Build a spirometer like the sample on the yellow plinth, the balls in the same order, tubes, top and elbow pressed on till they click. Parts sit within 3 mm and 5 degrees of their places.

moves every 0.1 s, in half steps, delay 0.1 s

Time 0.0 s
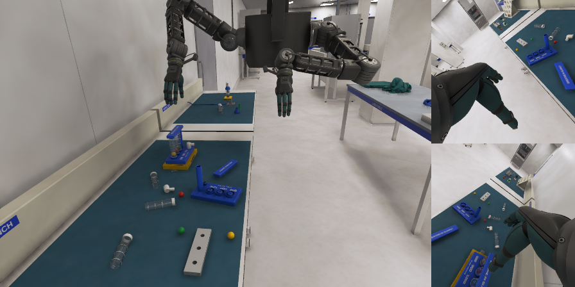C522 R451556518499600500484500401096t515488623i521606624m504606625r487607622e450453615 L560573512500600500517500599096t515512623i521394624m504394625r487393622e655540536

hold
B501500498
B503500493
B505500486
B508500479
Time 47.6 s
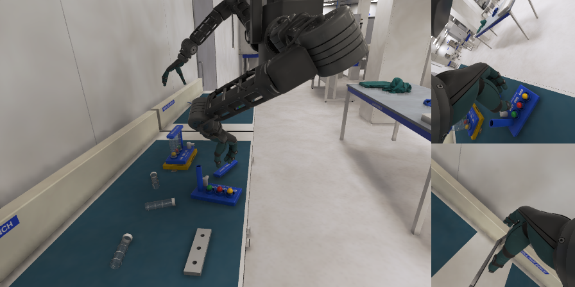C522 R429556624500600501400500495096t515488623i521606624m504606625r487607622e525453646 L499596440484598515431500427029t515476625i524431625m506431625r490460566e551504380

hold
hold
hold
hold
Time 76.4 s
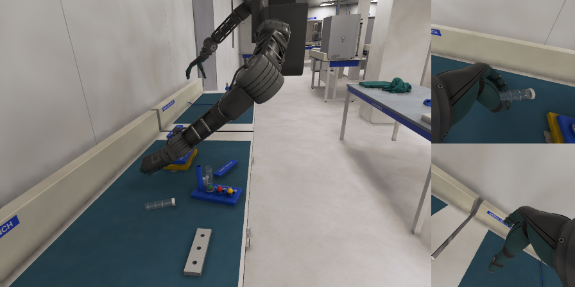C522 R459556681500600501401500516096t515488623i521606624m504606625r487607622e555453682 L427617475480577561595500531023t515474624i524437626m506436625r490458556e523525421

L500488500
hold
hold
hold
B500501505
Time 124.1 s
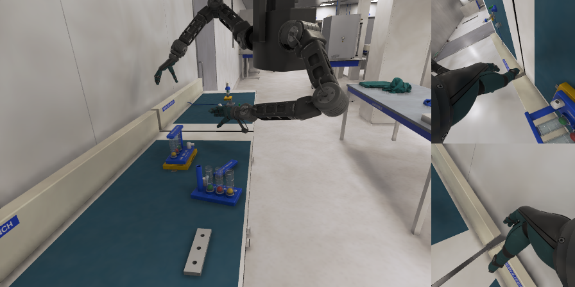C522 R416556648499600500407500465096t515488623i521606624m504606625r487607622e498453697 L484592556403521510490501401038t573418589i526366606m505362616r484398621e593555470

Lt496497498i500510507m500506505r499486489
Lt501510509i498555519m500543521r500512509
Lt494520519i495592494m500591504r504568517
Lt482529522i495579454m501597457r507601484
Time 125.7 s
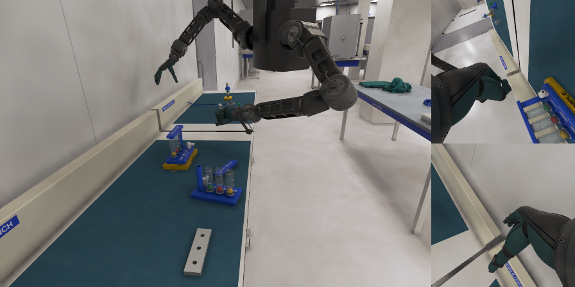C522 R416556648499600500407500464096t515488623i521606624m504606625r487607622e498453697 L487593541405531503498503400000t535435602i521458564m505460564r490462559e599546464

L519508377519456449500
L517510375523456451500
L516508376528456455500
L512506396527462465500
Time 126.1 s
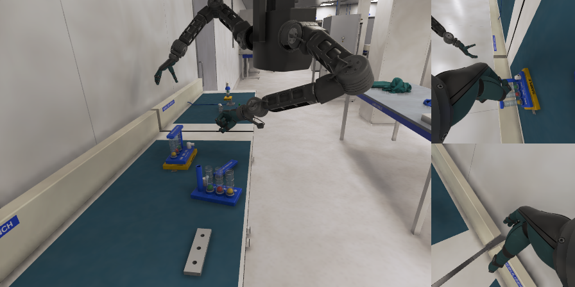C522 R416556648499600500407500464096t515488623i521606624m504606625r487607622e498453697 L492596515425564483531511405000t535435602i521458564m505460564r490462559e605530458

L508506422522472476500
L508506440518478481500
L506506441517480482500
L507504445518482483500
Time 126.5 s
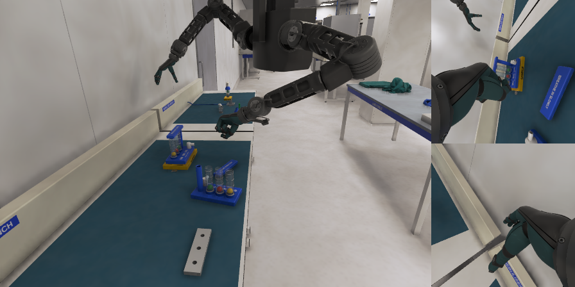C522 R416556648499600500407500465096t515488623i521606624m504606625r487607622e498453697 L495598496445581481554517418000t535435602i521458564m505460564r490462559e605518454

L505502453515484487500
L506504462513486491500
L505504465513488494500
L505504465514490493500
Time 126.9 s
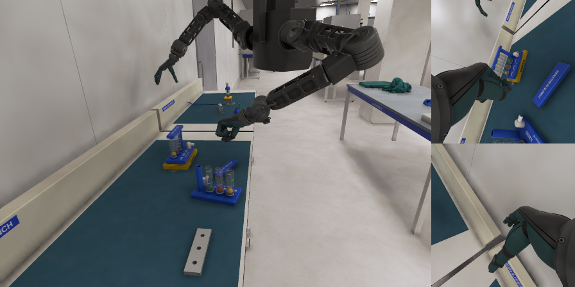C522 R416556648499600500407500465096t515488623i521606624m504606625r487607622e498453697 L497599486455588484565520427000t535435602i521458564m505460564r490462559e605512453

L504502463514490493500
L505504465514490493500
L505504465512488492500
L507506452518484491500
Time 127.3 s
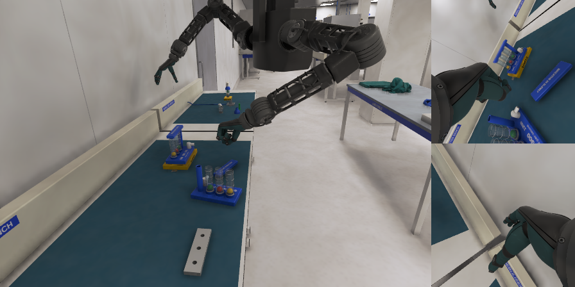C522 R416556648499600500407500465096t515488623i521606624m504606625r487607622e498453697 L498600479461591489572523434000t535435602i521458564m505460564r490462559e606511453

L509506434527478489500
L511508420531474489500
L513508419529474490500
L511510420526478492500
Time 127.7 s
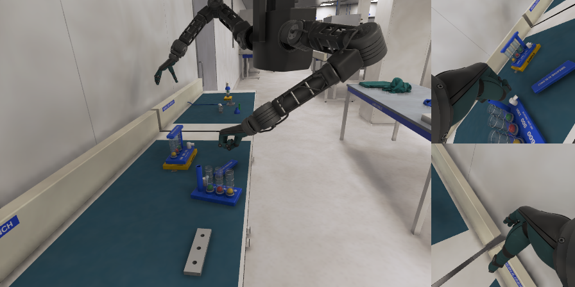C522 R416556648499600500407500465096t515488623i521606624m504606625r487607622e498453697 L500602467469595500582527450000t535435602i521458564m505460564r490462559e606510453

L511510427519484497500
L510512440512490499500
L508516461504496499500e499522503
L503522479e501528504
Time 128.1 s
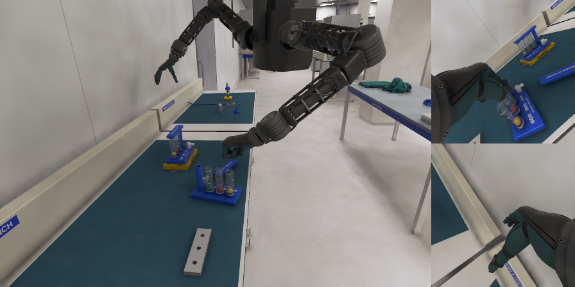C522 R416556648499600500407500465096t515488623i521606624m504606625r487607622e498453697 L503604452472595510589530464000t535435602i521458564m505460564r490462559e606512453

L503522493
hold
hold
hold
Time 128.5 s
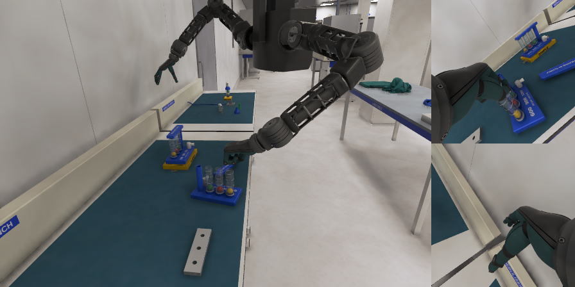C522 R416556648499600500407500465096t515488623i521606624m504606625r487607622e498453697 L503608449472595510589530465000t535435602i521458564m505460564r490462559e606516454

hold
L500512500502500499500
L500522500501500497500
L498528501
L497526499e497530507
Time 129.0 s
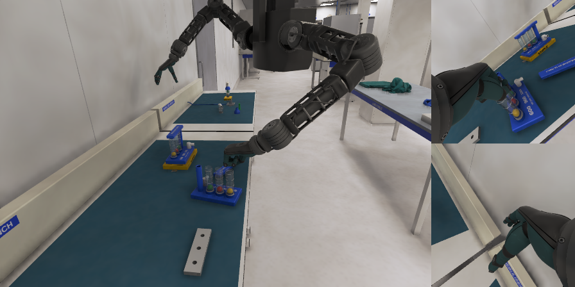C522 R416556648499600500407500465096t515488623i521606624m504606625r487607622e498453697 L504610449473596511589529465000t535435602i521458564m505460564r490462559e605518454

L500524500e500530507
L503520501502500499500e502522506
L503516501e501516504
L505520504501500497500e502516506
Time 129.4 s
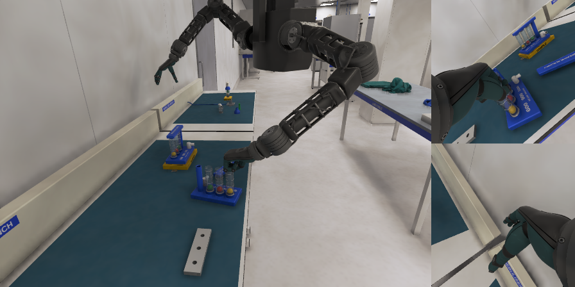C522 R416556648499600500407500464096t515488623i521606624m504606625r487607622e498453697 L503614449473596511589529465000t535435602i521458564m505460564r490462559e605523455

L510528508501500494500e499518506
L514536510503500493500m501500500e500524507
L517544510
L521550513503500493500
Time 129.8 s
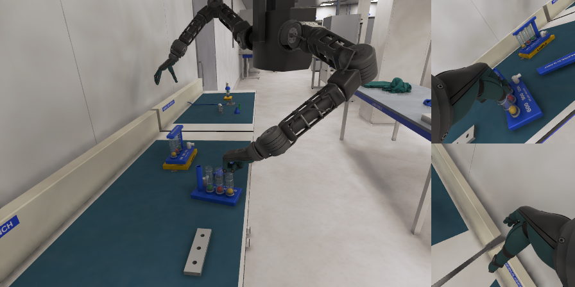C522 R415556648499600500406499465096t515488623i521606624m504606625r487607622e498453697 L503615449474596511589529465000t535435602i521458564m505459563r490462559e605525456

L519552514m500501501
L518550512
L516540509e498526508
L512528507501500494500e500522507
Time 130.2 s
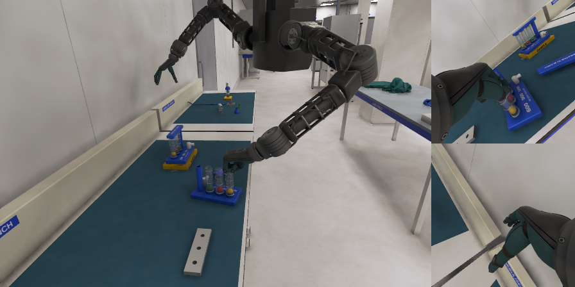C522 R415557648499600500407499464096t515488623i521606624m504606625r487607622e498453697 L503615449473596511589530465000t535435602i521458564m505459563r490462559e606526456

L508514504m501502501e506516508
L503502501501500497500e506510506
L497494502
L491488504
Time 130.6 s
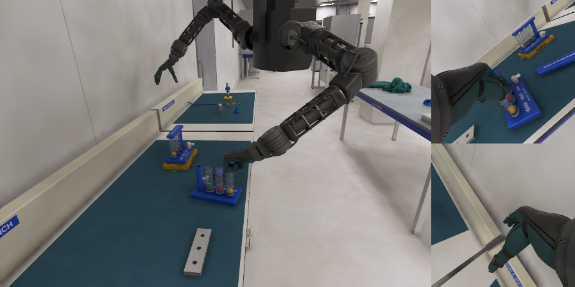C522 R416557648499600500407500465096t515488623i521606624m504606625r487607622e498453697 L503615449473596511589529464000t535435602i521458564m506461564r490462559e607527457

L478486507
L469492511m499499500
L462498516
L464504515
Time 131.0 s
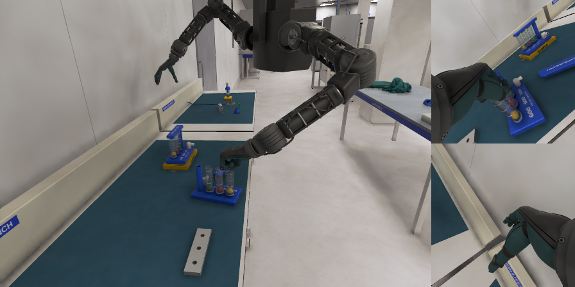C522 R416556648499600500407500465096t515488623i521606624m504606625r487607622e498453697 L499613451474596511589528465000t535435602i521458564m506461564r490462559e606528457

L477510508
L491516504
L499518503
L503520505502498499500
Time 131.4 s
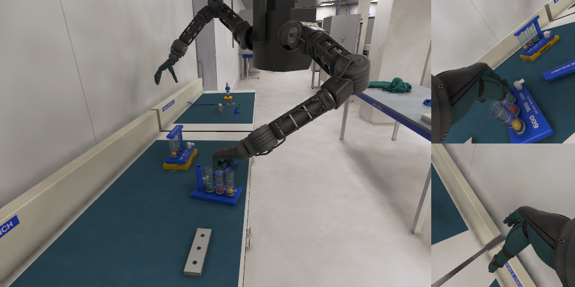C522 R416556648499600500407500465096t515488623i521606624m504606625r487607622e498453697 L494614453474596511589528465000t535435602i521458564m505460564r490462559e602532458

L510528508502498496500
L514536510
L518544512503502493500
L517550515504502492500
